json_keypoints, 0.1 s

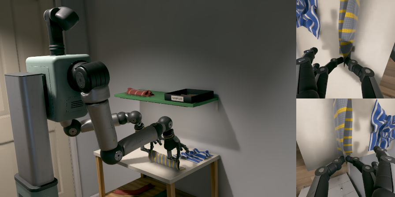R 584 -186 72, 36 6 -93, 93 3 36, 0, tips 0 -10 145, 23 77 145, 0 7 147, -23 77 145. L 581 28 71, 35 -5 -93, -94 -1 -35, 0, tips 0 6 146, 23 -77 145, 0 -11 148, -23 -78 145. Base. Camera -576 -1282 701, 66 73 -18, 74 -67 -6
{"right": {"points": [540.6, -192.5, 184.0, 574.7, -186.0, 68.7, 593.4, -185.3, 76.0], "thumb": [0.0, -9.6, 145.3], "index": [23.0, 77.2, 145.1], "middle": [0.0, 7.5, 146.7], "ring": [-23.0, 77.4, 145.4]}, "left": {"points": [539.2, 33.6, 183.1, 572.0, 27.8, 67.4, 590.7, 27.9, 74.4], "thumb": [0.0, 6.2, 145.6], "index": [23.0, -77.4, 144.6], "middle": [0.0, -11.2, 147.6], "ring": [-23.0, -77.8, 144.8]}, "base": [0.0, 0.0, 0.000]}

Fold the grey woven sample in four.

{"right": {"points": [527.3, -192.3, 173.1, 562.4, -185.1, 58.1, 581.0, -184.5, 65.6], "thumb": [0.0, 12.5, 132.7], "index": [23.0, 77.3, 145.0], "middle": [0.0, -24.8, 126.7], "ring": [-23.0, 77.3, 145.5]}, "left": {"points": [526.0, 34.3, 172.1, 559.5, 27.5, 56.6, 578.2, 27.7, 63.8], "thumb": [0.0, -16.2, 132.9], "middle": [0.0, 22.8, 127.6], "ring": [-23.0, -77.7, 144.9]}, "base": [0.0, -0.1, 0.000]}
